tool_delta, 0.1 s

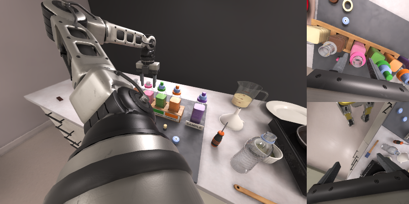R 308 82 -72, 0 100 0, -28 0 96, 110. L -28 279 540, 0 100 -1, 96 0 -29, 58. Base. Head 74 37. Camera 462, 0 60 80, 100 0 0

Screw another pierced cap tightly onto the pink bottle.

L505496483500500496500 B500500500 E499500
